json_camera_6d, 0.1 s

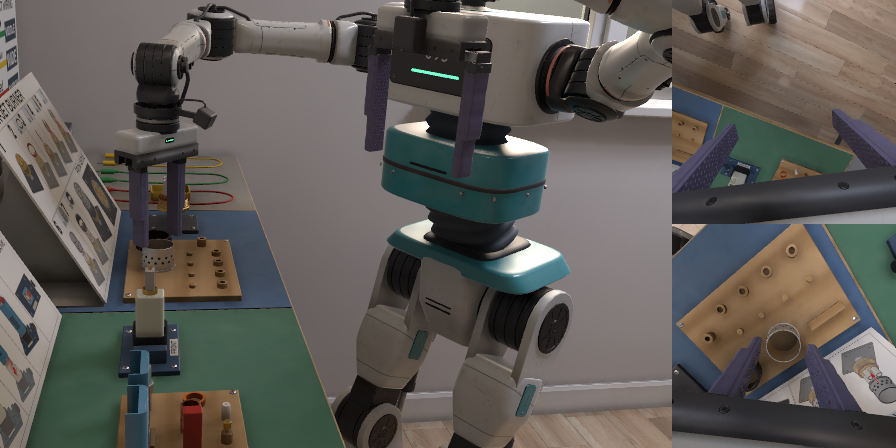R -278 13 1172, -8 94 32, -54 23 -81, 60. L 96 -85 902, -8 95 32, 68 28 -67, 128. Base. Camera 1323, 8 -95 -32
{"right": {"position": [-0.278, 0.013, 1.172], "rotation": [0.840, 0.233, -0.491, -0.538, 0.231, -0.811], "gripper": 0.060}, "left": {"position": [0.096, -0.085, 0.902], "rotation": [0.727, -0.166, 0.667, 0.683, 0.282, -0.674], "gripper": 0.128}, "base": [0.000, 0.000, 0.000]}

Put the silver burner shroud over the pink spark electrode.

{"right": {"position": [-0.279, 0.023, 1.176], "rotation": [0.840, 0.232, -0.491, -0.538, 0.231, -0.811], "gripper": 0.060}, "left": {"position": [0.096, -0.085, 0.902], "rotation": [0.727, -0.166, 0.667, 0.683, 0.282, -0.674], "gripper": 0.128}, "base": [0.000, 0.000, 0.000]}
